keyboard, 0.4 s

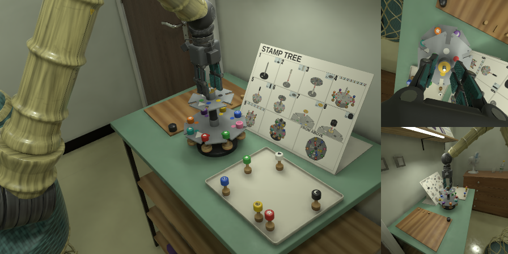R -24 551 1077, 0 100 2, 81 -1 58, 40. Base. Camera 779, -8 54 84, 99 15 0

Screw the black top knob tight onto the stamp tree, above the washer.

> a1 r11
